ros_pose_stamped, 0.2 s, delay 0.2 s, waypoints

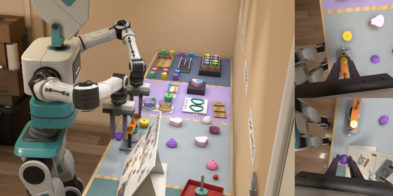R 345 -184 148, 0 0 -100, 99 -16 0, 36. L 411 86 117, 0 0 -100, 100 -10 0, 27. Base. Camera 444 -1747 1049, 1 91 -42, 100 0 4
right_pose: {position: {x: 0.3454, y: -0.1842, z: 0.1479}, orientation: {x: 0.762, y: 0.648, z: 0.002, w: 0.000}}
right_gripper: {position: 0.0364}
left_pose: {position: {x: 0.4114, y: 0.0856, z: 0.1174}, orientation: {x: -0.741, y: -0.671, z: -0.002, w: 0.000}}
left_gripper: {position: 0.0270}
base: {forward: 0.0000, left: 0.0000, turn_left: 0.000}

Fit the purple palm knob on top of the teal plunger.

right_pose: {position: {x: 0.3458, y: -0.1837, z: 0.1477}, orientation: {x: 0.762, y: 0.648, z: 0.002, w: 0.000}}
right_gripper: {position: 0.0266}
left_pose: {position: {x: 0.4119, y: 0.0862, z: 0.1181}, orientation: {x: -0.937, y: -0.349, z: 0.003, w: 0.002}}
left_gripper: {position: 0.0000}
base: {forward: 0.0002, left: 0.0001, turn_left: 0.000}
